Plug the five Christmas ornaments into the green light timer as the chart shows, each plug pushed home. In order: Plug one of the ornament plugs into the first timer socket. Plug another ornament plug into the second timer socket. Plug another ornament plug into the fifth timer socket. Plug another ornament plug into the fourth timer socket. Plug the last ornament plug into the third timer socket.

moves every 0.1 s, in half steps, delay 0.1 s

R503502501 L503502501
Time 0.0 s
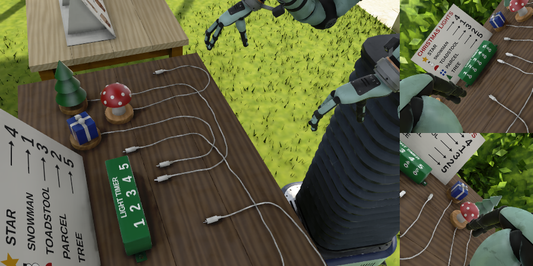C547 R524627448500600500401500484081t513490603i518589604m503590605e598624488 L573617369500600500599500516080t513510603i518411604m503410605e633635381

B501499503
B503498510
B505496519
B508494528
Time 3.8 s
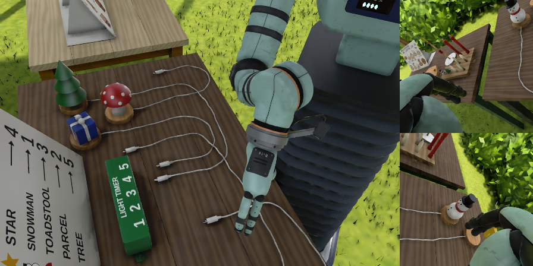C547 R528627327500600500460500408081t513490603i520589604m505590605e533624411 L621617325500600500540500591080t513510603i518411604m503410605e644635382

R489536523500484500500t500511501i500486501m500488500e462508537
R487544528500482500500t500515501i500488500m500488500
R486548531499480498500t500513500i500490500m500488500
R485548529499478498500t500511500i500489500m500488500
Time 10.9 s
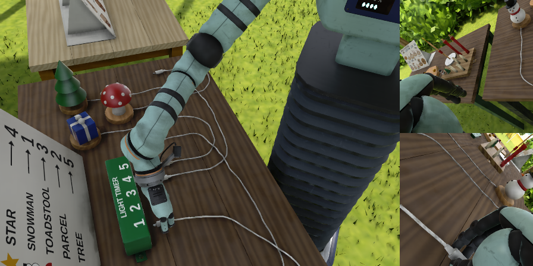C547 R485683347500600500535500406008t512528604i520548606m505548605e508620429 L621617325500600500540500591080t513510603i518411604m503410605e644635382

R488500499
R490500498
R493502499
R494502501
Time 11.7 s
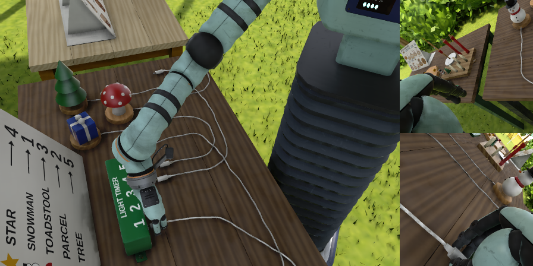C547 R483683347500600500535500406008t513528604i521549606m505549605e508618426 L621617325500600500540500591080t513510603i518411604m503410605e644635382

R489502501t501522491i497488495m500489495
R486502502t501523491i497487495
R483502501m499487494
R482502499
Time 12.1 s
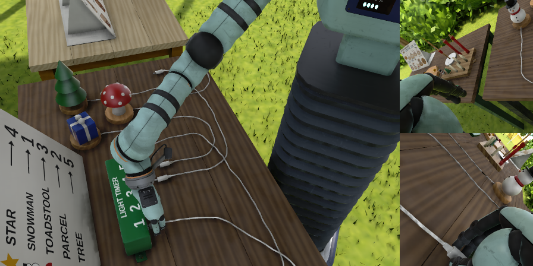C547 R481683347500600500536500407007t514530604i520549606m506549606e508617425 L622617325500600500540500591080t513510603i518411604m503410605e644635382

R481502498
hold
R487502501501502502500
hold
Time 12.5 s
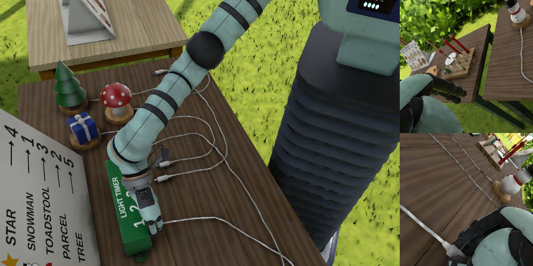C547 R480683346500600500535500407007t515530604i521549606m506549606e508616423 L622617325500600500540500591080t513510603i518411604m503410605e644635382

Rt497521490i497485494
R490504502t498516494i498489496m499490495
R499502503t499506498i499496499m500496498
R505502502t500499500i499501500m500501500
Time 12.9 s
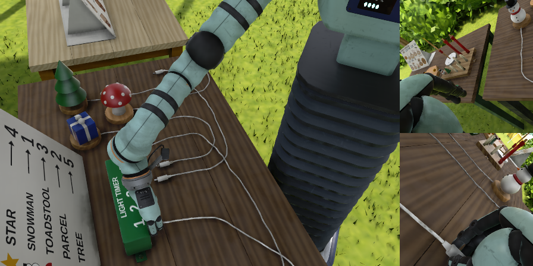C547 R480682346500600500535501406007t515529604i522549606m506549606e508617424 L622617325500600500540500591080t513510603i518411604m503410605e644635382

R505502502t500499500i499502500m500501500
R503498503t500499500i499502500m500502500
R506486504t500499500i500503500m500502500
R510472507t500495499i500507499m499506499
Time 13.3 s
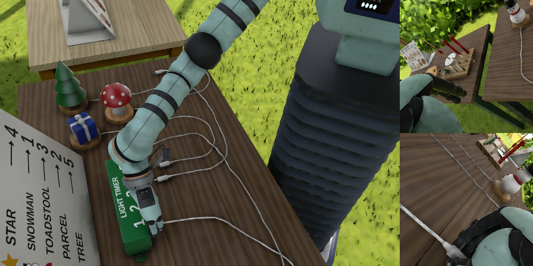C547 R480682346499600501535501406012t515527604i521552606m506552606e507618426 L621617325500600500540500591080t513510603i518411604m503410605e644635382

R511464524t499495500i500505499
R509466544t498496500i499503499m499503499
R507482567
R504500589
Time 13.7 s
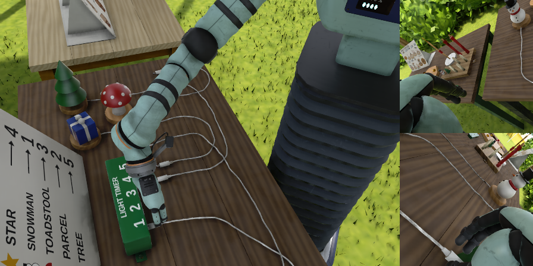C547 R482675353499600500535501406021t514523604i520557605m505557605e504620440 L621617325500600500540500591080t513510603i518411604m503410605e644635382

R503508598i500499500
R502512600e505510592
R503512602e512506592
R504510599
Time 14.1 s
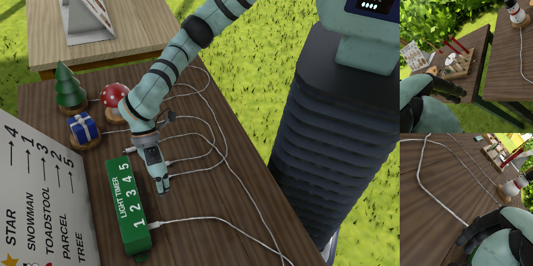C547 R483676374499600500535501406021t513522604i520556605m505556605e505623462 L621617325500600500540500591080t513510603i518411604m503410605e644635382

R504510589
R500510577
R502508561
R501506544
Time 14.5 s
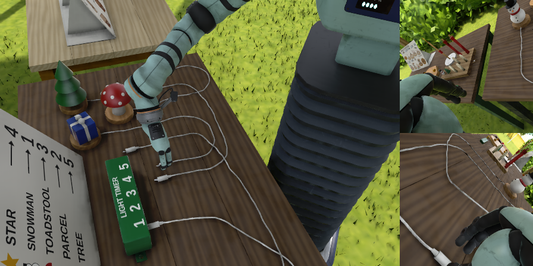C547 R483678393499600500535500406021t513522604i520556605m505556605e508621477 L621617325500600500540500591080t513510603i518411604m503410605e644635382

R502504523
hold
hold
R503514501
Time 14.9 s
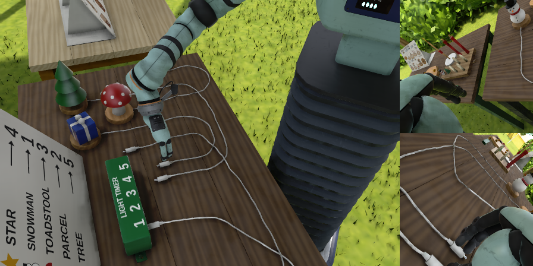C547 R483678397499600500535501406021t513522604i520556605m505556605e508621479 L621617325500600500540500591080t513510603i518411604m503410605e644635382

R506528504499502498500
R506536504
R505540502
R504538500
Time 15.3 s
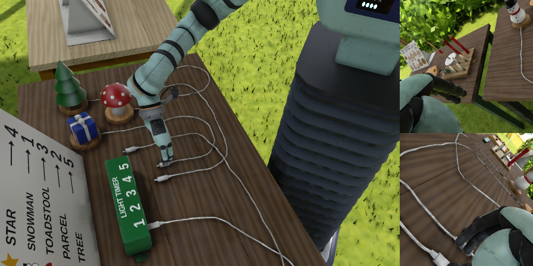C547 R483685398501600500534500406021t513522604i520556605m505556605e511624477 L621617325500600500540500591080t513510603i518411604m503410605e644635382

R503532501
R503524501
R503516501
R503508501
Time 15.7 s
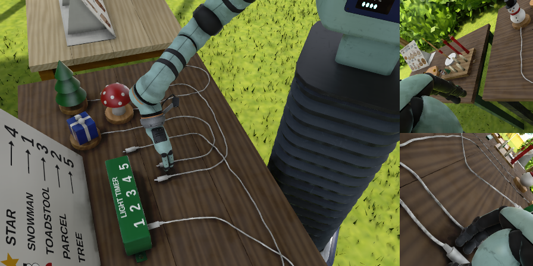C547 R483691398500600500534500406021t513522604i520556605m505556605e512625475 L621617325500600500540500591080t513510603i518411604m503410605e644635382

hold
hold
Rt500502500i500498500m500498500
Rt500504500i500496500m500496500
Ri500496500m500496500
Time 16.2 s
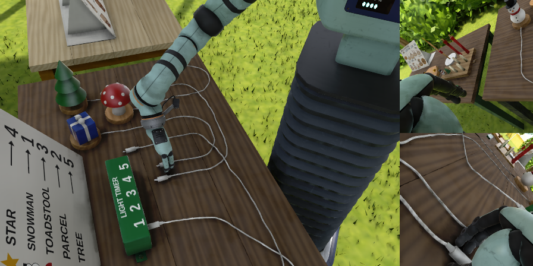C547 R484691398500600500534500406020t513523604i520555605m505555605e512625475 L621617325500600500540500591080t513510603i518411604m503410605e644635382

Rt500504500i500495500m500496500
Rt500505500i500495500m500496500
Ri500495500m500496500
Rt500506500i500495500m500495500
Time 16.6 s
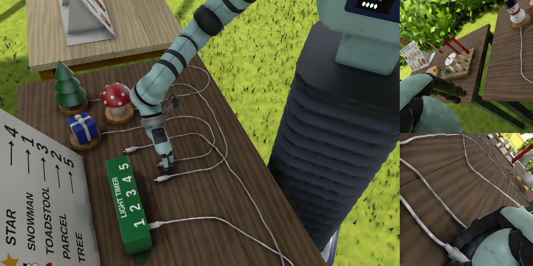C547 R483691398500600500534500406012t513525605i520549605m505550605e512625475 L621617325500600500540500591080t513510603i518411604m503410605e644635382

Rt500502500i500498500m500495500
Rt500505498m500499499
Rt500510497i499496498m500498498
Rt501516495i498494497m500496497
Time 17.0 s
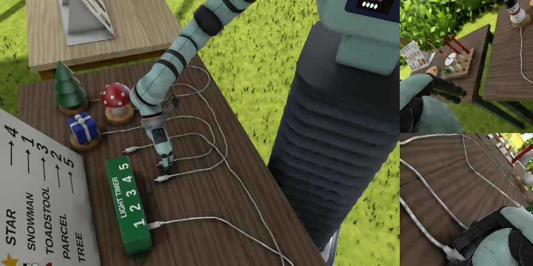C547 R484691398500600500534500406010t513525605i520548606m505548605e512625475 L621617325500600500540500591080t513510603i518411604m503410605e644635382

Rt501516495i498493497m500494497
R502502499
R502492495
R503478488
